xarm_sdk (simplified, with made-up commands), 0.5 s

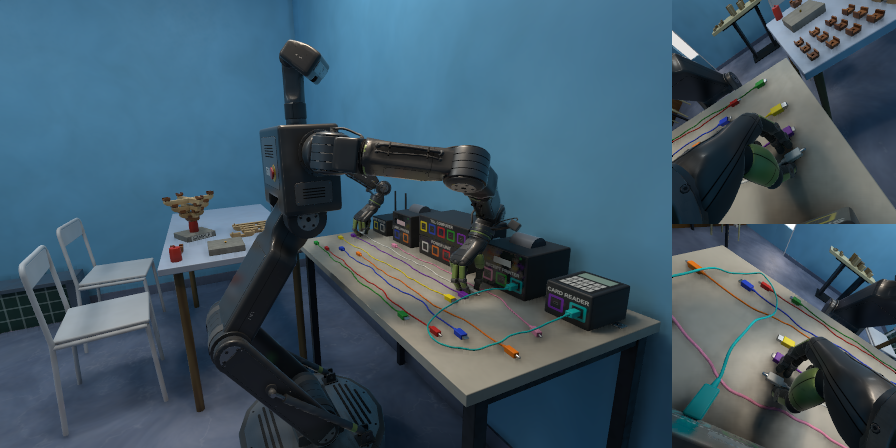R 399 -326 16, 3 -14 -99, -100 2 -4, 21, tips 15 29 124, 23 65 126, 6 64 125, -10 40 66, -21 39 59. L 402 367 17, 7 14 -99, 100 5 8, 21, tips 15 -29 125, 24 -65 125, 6 -64 125, -10 -40 66, -21 -39 59. Base. Camera -278 -1049 444, 35 91 -24, 93 -37 -5
right.set_servo_cartesian([399.3, -325.9, 16.4, -177.9, -8.0, -91.2])
right.set_gripper_position(184)
right.move_thumb(15.2, 28.9, 124.3)
right.move_index(23.4, 64.9, 125.6)
right.move_middle(6.2, 64.4, 125.1)
right.move_ring(-9.7, 39.9, 65.6)
right.move_little(-21.3, 39.1, 59.4)
left.set_servo_cartesian([401.8, 367.1, 16.6, 175.5, -8.0, 93.3])
left.set_gripper_position(184)
left.move_thumb(15.0, -28.6, 124.5)
left.move_index(23.8, -64.6, 125.4)
left.move_middle(6.0, -64.2, 124.8)
left.move_ring(-9.8, -40.4, 65.9)
left.move_little(-21.3, -39.5, 59.2)
base.move(0.0, 0.0, 0.0)

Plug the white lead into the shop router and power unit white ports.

right.set_servo_cartesian([399.3, -325.7, 15.5, -177.9, -8.0, -91.2])
right.set_gripper_position(69)
right.move_thumb(15.3, 35.9, 124.3)
right.move_index(23.4, 55.0, 124.8)
right.move_middle(6.2, 58.0, 125.0)
right.move_ring(-9.7, 39.9, 65.7)
right.move_little(-21.4, 39.3, 59.3)
left.set_servo_cartesian([402.1, 367.3, 15.0, 175.4, -8.1, 93.4])
left.set_gripper_position(58)
left.move_thumb(15.0, -37.3, 124.6)
left.move_index(23.8, -55.3, 125.5)
left.move_middle(6.3, -56.5, 125.2)
left.move_ring(-9.8, -40.3, 65.7)
left.move_little(-21.0, -39.5, 59.3)
base.move(0.0, -0.1, 0.0)
